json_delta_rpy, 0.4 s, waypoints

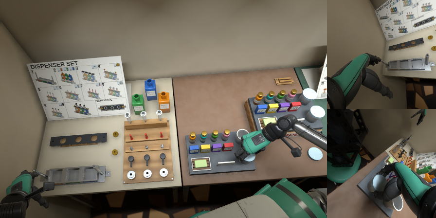R 246 -363 87, 0 0 -100, 26 96 0, 51, tips 16 14 124, 24 79 125, 7 81 125, -10 43 56, -22 41 51. L 533 358 241, 1 0 -100, -100 0 -1, 96, tips 15 12 123, 21 -106 124, 4 -106 125, -13 -107 122, -28 -104 102. Base. Camera 133 65 1056, 44 -24 -87, -55 -83 -6

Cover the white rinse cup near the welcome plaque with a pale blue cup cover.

{"right": {"position": {"x": -0.2, "y": -0.3, "z": -0.7}, "rotation": {"roll": -0.1, "pitch": 0.1, "yaw": 0.0}, "grip": 0.59, "thumb": {"thumb_x": -0.1, "thumb_y": -3.6, "thumb_z": 0.2}, "index": {"index_x": -0.2, "index_y": 2.3, "index_z": 0.1}, "middle": {"middle_x": 0.0, "middle_y": 2.3, "middle_z": 0.3}, "ring": {"ring_x": -0.2, "ring_y": 0.0, "ring_z": -0.1}, "little": {"little_x": 1.1, "little_y": -1.8, "little_z": 1.5}}, "left": {"position": {"x": 0.7, "y": -0.4, "z": -0.4}, "rotation": {"roll": 0.1, "pitch": 0.5, "yaw": 0.1}}, "base": {"forward": 0.1, "left": 0.3, "turn_left": 0.0}}
